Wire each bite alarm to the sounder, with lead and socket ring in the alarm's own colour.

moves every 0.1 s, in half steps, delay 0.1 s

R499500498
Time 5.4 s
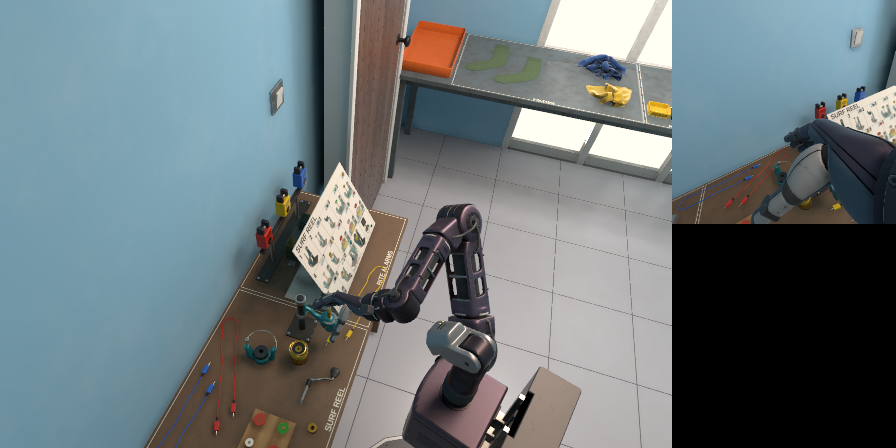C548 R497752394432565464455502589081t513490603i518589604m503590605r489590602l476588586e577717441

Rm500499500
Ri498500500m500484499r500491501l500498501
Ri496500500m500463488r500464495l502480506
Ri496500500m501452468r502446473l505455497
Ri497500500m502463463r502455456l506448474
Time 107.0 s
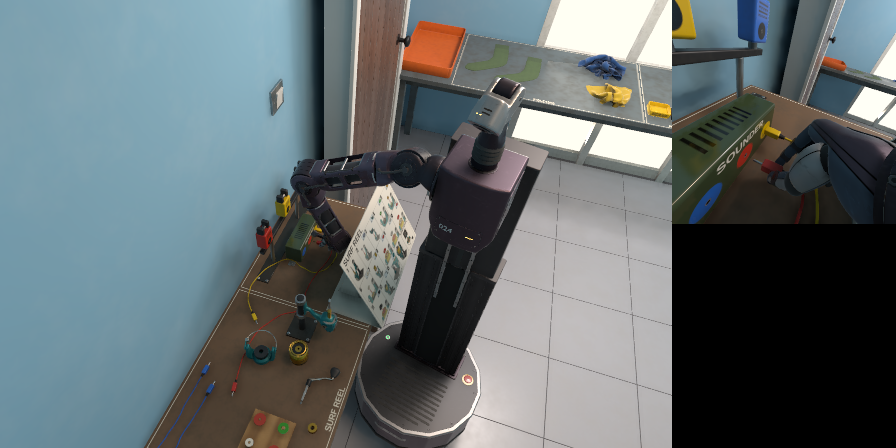C548 R495836524457589514531500595003t514526605i514546606m506538553r492536547l482535543e486737501

R490498502
R492500502
R494500501
R494498501
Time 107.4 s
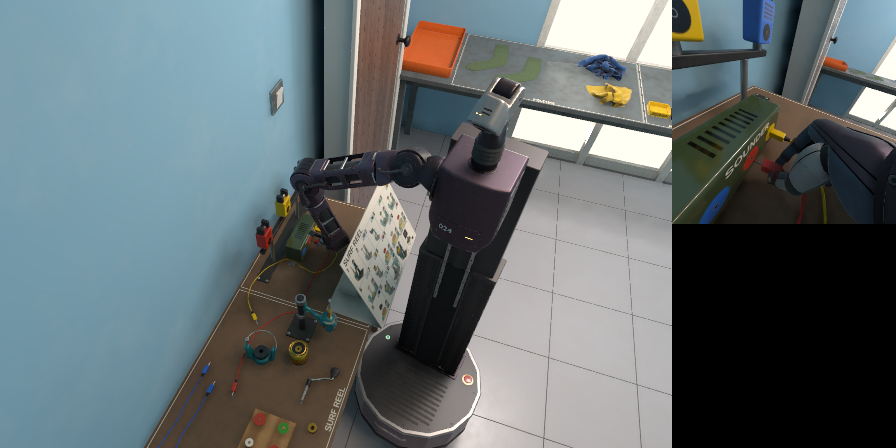C548 R493836525457589514531500595003t514526605i514546606m506538553r492536547l482535543e486736501

R492498502
hold
hold
Rt501511497i501489496
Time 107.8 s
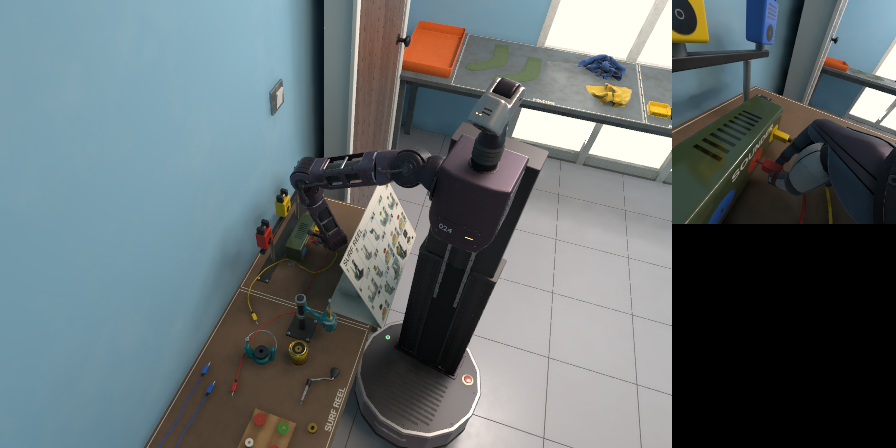C548 R491836526457589514531500595003t514527605i514547606m506538553r492536547l481535543e486735501

Rt501510497i501490496
hold
R496500502t502511497i502489496
R492500502t501513496i502487495
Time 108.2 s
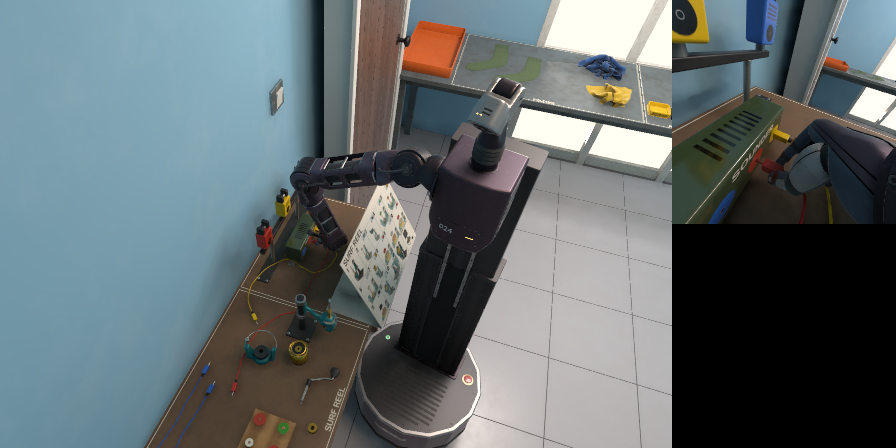C548 R491836526457589514531500595003t514527605i513547606m506538553r492536547l482535543e486735501

R490500502t502514495i503485494
R488500503t503516494i503483493
Rt504518494i504481492
Rt504519493i502479490
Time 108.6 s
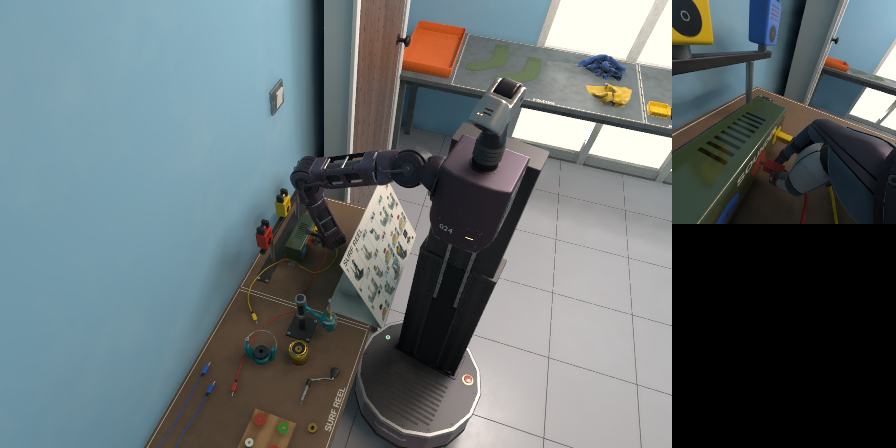C548 R490836526457589514531500595002t512528604i515547606m506538553r492536547l481535543e486735502

hold
Rt505519493i504480491
Rt504515495i503485494
R499498498t501505499i501495499
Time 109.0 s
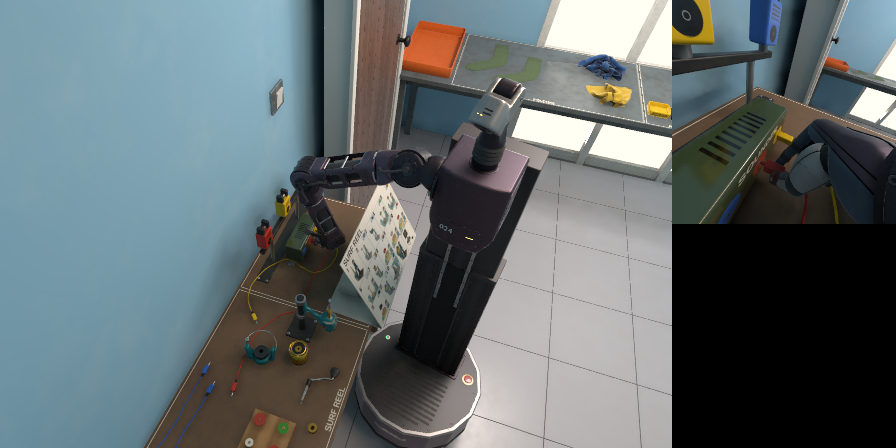C548 R490836526457589514531500595002t512528604i514547606m506538553r492536547l482535543e486735502

R501498497t500499500i499501500
R501500497t500496500i499503500
R504500498t500495500i499504499
R510498493t501494500i499508499m500498503r500500503l501498502
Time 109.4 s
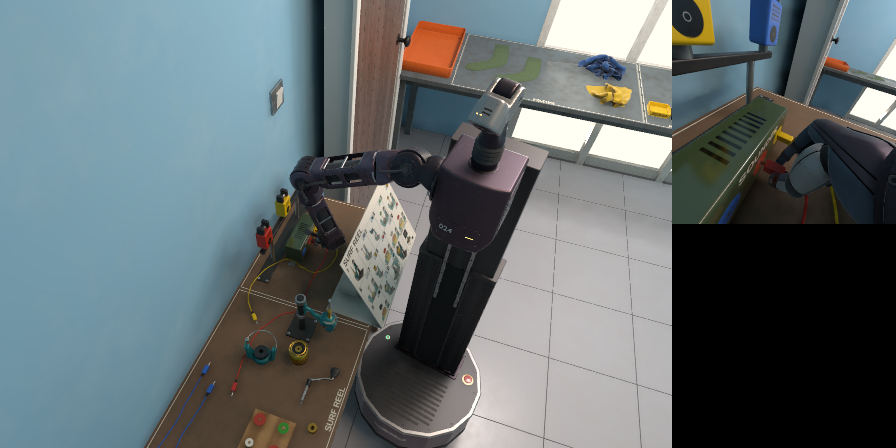C548 R490836526457589514531500595007t512524605i514550606m506538553r492536547l482535543e486735502

R518498487500504500500t500498500i498506499m500499503r500499503l500499502
R521500484t500501500i499504500m500499506r500498506l500499504
R519500485500504500500m500500503r500499504l500499503
R513500490t500502500l501498503
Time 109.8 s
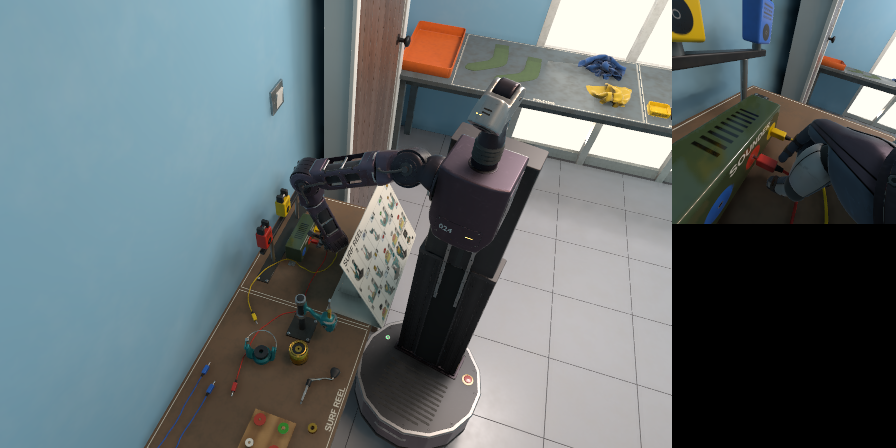C548 R494836523457589515534501594011t512523605i513556605m506536558r492534553l482533547e486736501

Ri500499500m500500502r500500502l501499503
hold
Rr500500502
Rt500505500i500494500m500500503l500500501
Rl500500501
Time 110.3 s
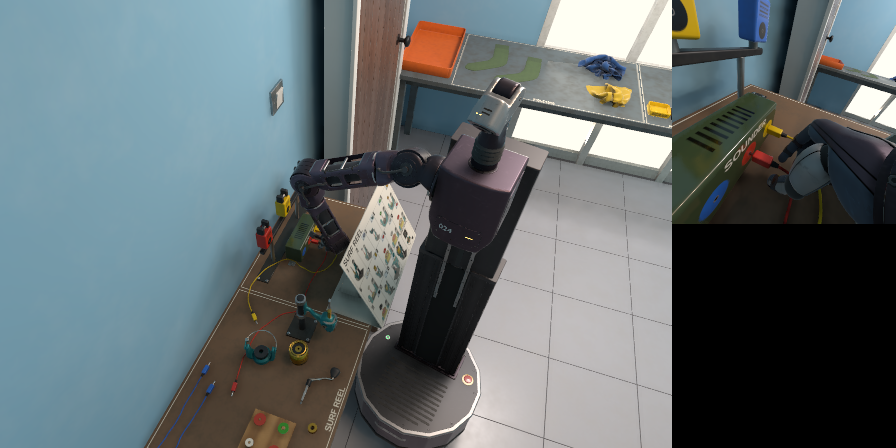C548 R494836523457589515534501594008t512524605i513554606m506536560r492534555l482533549e486736501

Rt500502500i500498500
Rt501509497i502491497m499500500l500500499
Rt500502500i500499500m499500501l500500501
Rt500501500l500500501
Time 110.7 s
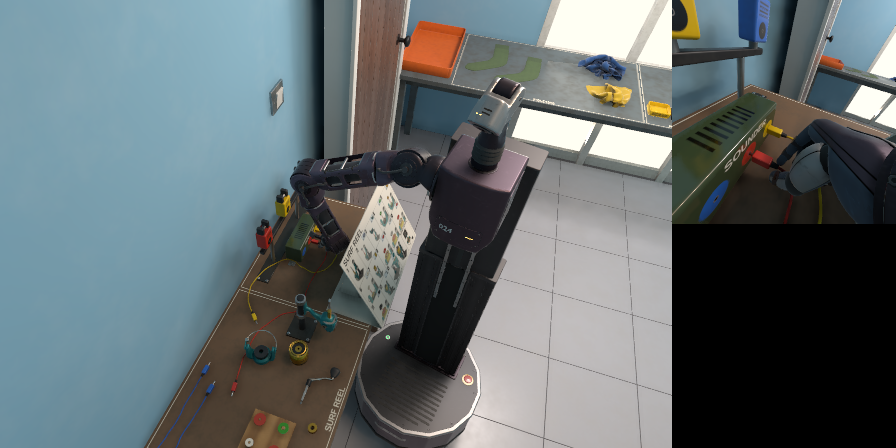C548 R494836523457589515534501594000t513531603i514547604m505536562r492534555l482533549e486736501

Ri500501500l500500501
Ri500501500
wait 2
R496498500
R492500502
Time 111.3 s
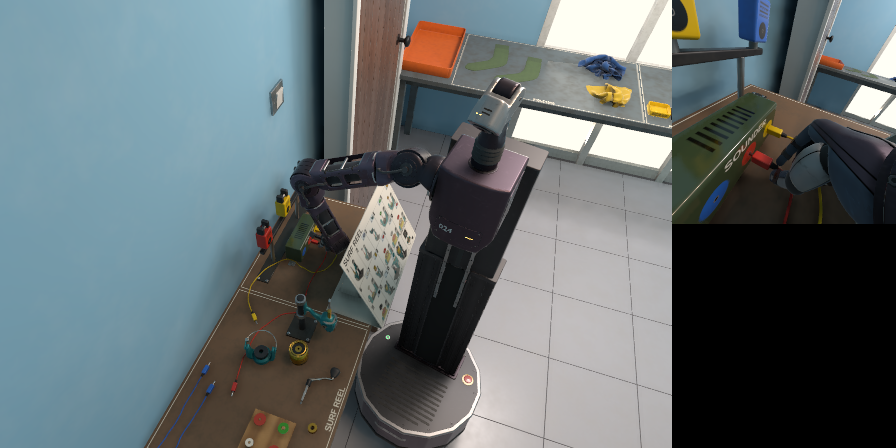C548 R493836523457589515534501594001t513530604i514549605m505536563r492534555l482533551e486736501

R492500502
R496500502
hold
hold
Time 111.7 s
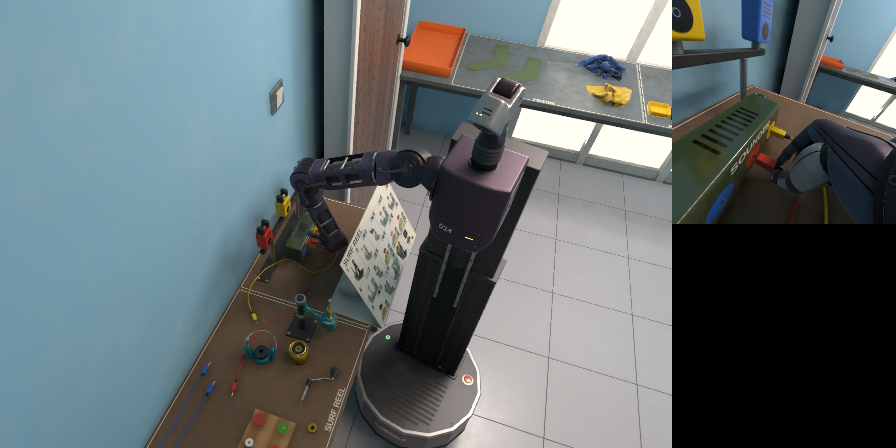C548 R492836524457589515534501594001t512529604i513550605m505536563r492534555l482533551e486736501

R499500498i500499500
hold
Rt500494500i499504500
Rt500493500i499505500
R502498499i499506499
Rt500498500i499503500
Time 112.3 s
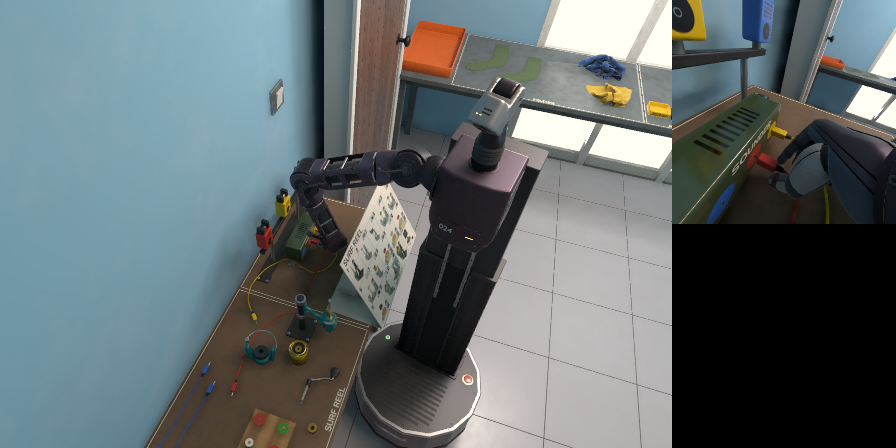C548 R492836524457589515534501594009t512524604i513554605m505536563r492534555l482533551e486736501

R504498498i500501500
R511500495
R516500493
R513498494
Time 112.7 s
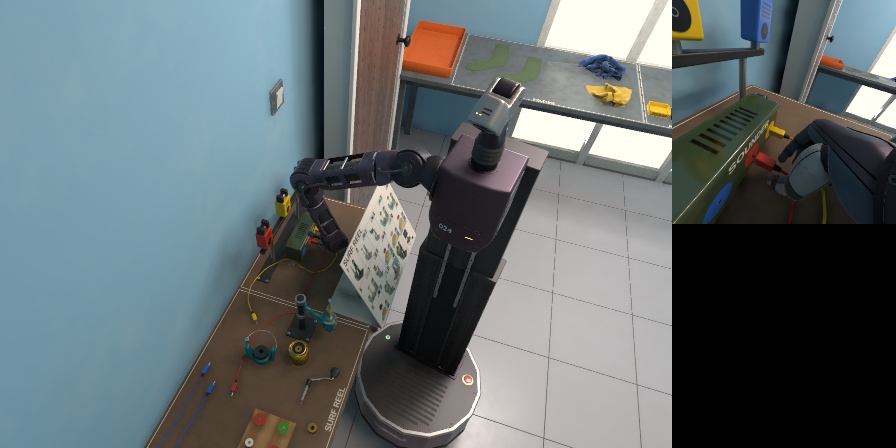C548 R494836523457589515534501594010t512523604i513555605m505536563r492534555l482533551e486736501

hold
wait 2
R501500497t500505500i500495500
hold
hold
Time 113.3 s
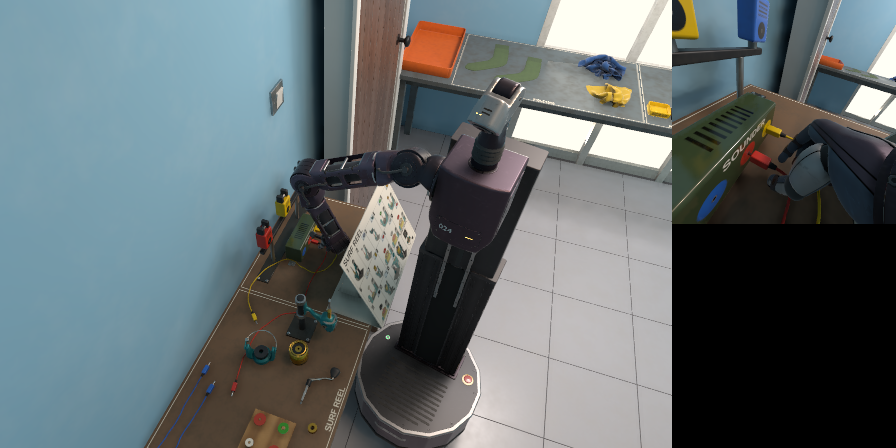C548 R494836523457589515534501594005t512527604i513552605m505536563r492534555l482533551e486736501

Rt501503499i501496499m500500499l500500499
Rt501512496i502488496m500500498r500500499l500500498
Rt501504499i501495499m500500499r500499500l500500499
Rt501510497i502490496m500500498r500500498l500500499
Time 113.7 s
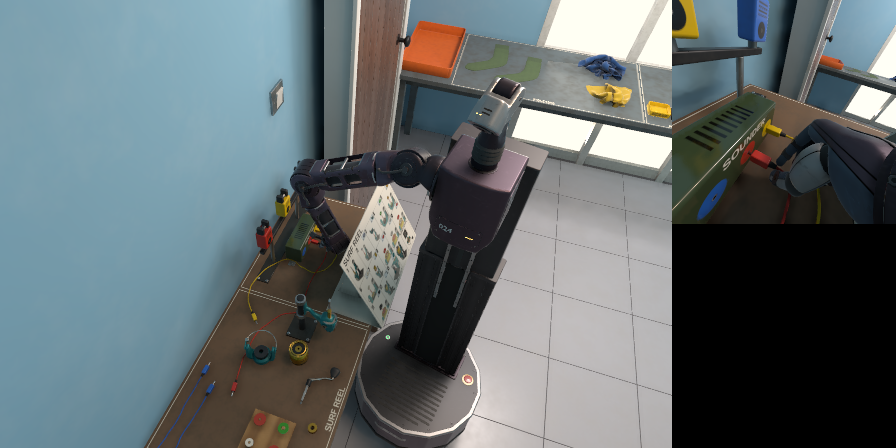C548 R494836523457589515534501594000t513533603i514545604m505536562r492534555l482533549e486736501

Rt500502500i500497499m500500498r500500498l501501498
Rt500503499
Ri500497499m500500498r500500498
Rm500500498l500500499
Rr500501498l500500499
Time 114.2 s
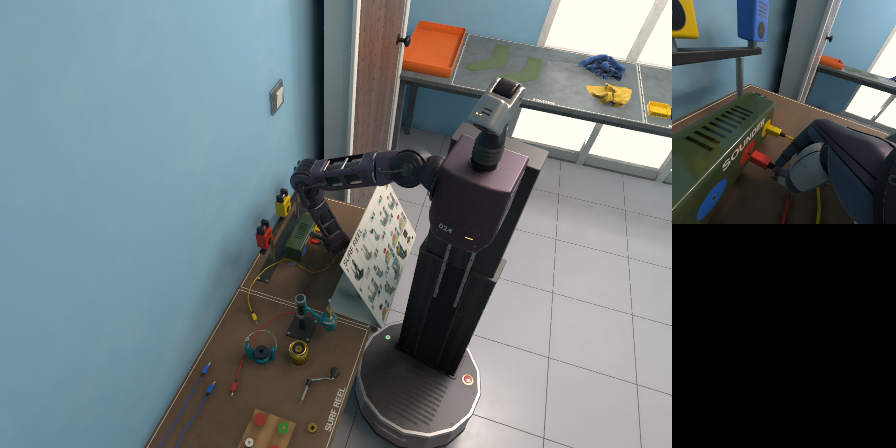C548 R495836523457589515534501594000t513533603i514545604m505536558r492535551l482534547e486736501

Rm500500498l500500498
R496500500m501500498r500501498
R490500502m501500497
R488500503r499500498l500501499
R492500502t501502500i500498500m500501498
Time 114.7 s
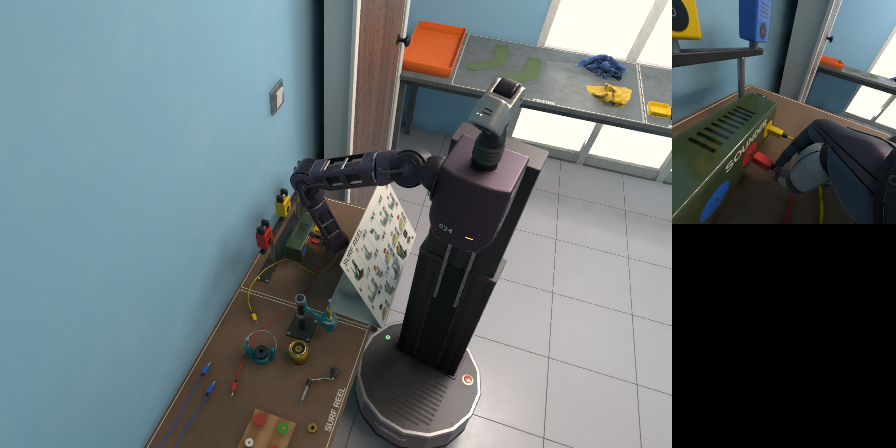C548 R493836524457589515534500594000t512534603i514544604m506537556r492535550l482534545e486736501

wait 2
Rt501501500
Rt501500500i500500499m500500501r500500501
Rt501498500i500501500m500499502r500500502l500499501
R502502499t500498501i500502501m500499503l501499502
R506502499t500498501m500499503r500499503l501499502
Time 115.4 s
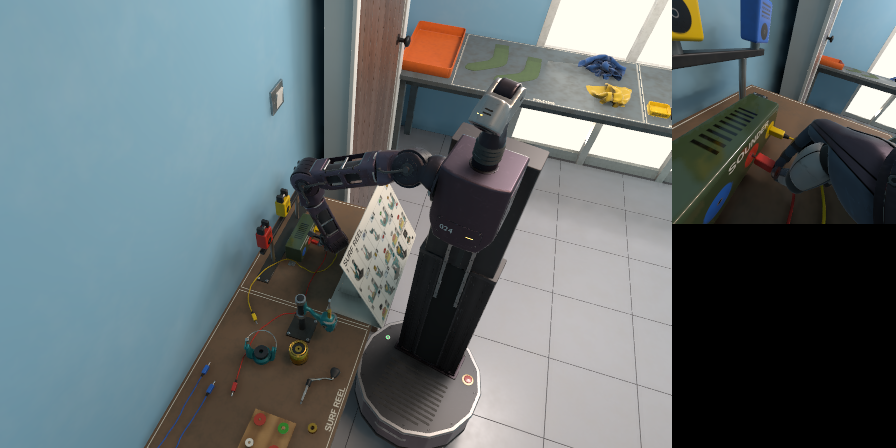C548 R493836524457589515534501594000t513533603i514544604m506537556r491535550l482534545e486736501

R508504498l501500502
R505504498m500500502
R497502499t500501500i500499500r500500501l500500501
R494502501m500500502
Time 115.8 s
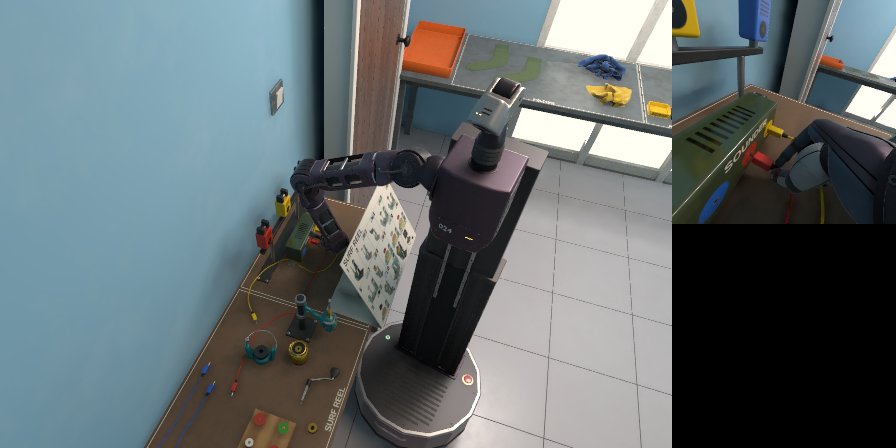C548 R494836524457589515534501594000t513530604i514547605m506536559r491534552l482534547e486737501

R495500502r500500501
Rt500501500l500500501
hold
Rr500500501
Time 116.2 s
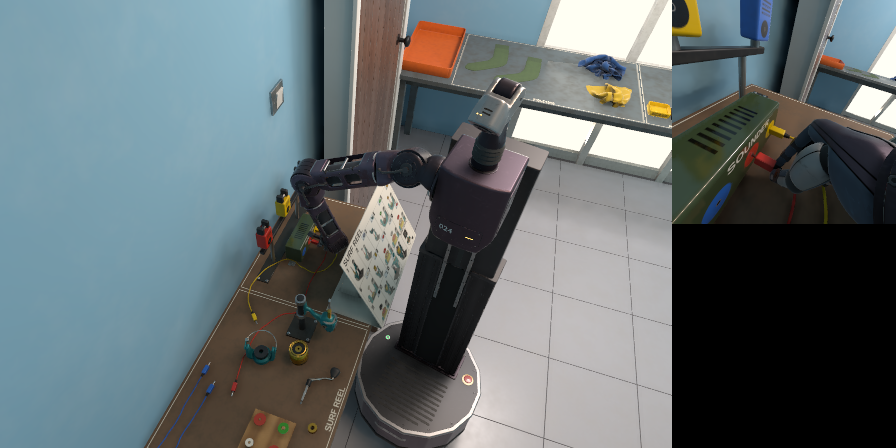C548 R493836524457589515534501594000t512530605i514547606m506536560r491534553l482533548e486736501

R497500499t500503499i500497499
R494500501t501509497i501491497
R488500503t502516494i503484493m500500498r500500498l501500498
Rt503518493i504482492m500500497
Rt503518492i504481491
